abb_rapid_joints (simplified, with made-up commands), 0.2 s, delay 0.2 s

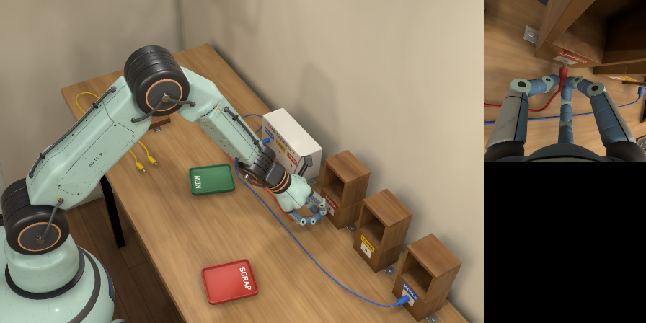R joints 7 36 108 60 -15 31, 600 -132 46, 56 -30 -77, -25 -95 19, 4, tips 0 -18 144, 6 3 146, -3 4 142. Torso joints 290. Base. Camera -18 -844 1155, 35 62 -71, 87 -49 -1
MoveAbsJ [6.6,36.1,107.9,59.5,-15.3,31.5], v10, fine, tool0;
g_MoveTo 4.3;
Set_thumb [0.0,-18.3,144.5];
Set_index [6.0,3.2,146.1];
Set_middle [-3.4,4.1,142.2];
Set_torso [289.6];
Set_base [0.0,0.0,0.0];

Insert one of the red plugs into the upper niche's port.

MoveAbsJ [6.4,37.2,105.2,64.7,-14.8,26.3], v150, fine, tool0;
g_MoveTo 19.6;
Set_thumb [0.0,4.3,132.1];
Set_index [-24.1,-14.2,117.5];
Set_middle [19.6,-11.3,121.2];
Set_base [-0.1,0.0,0.0];
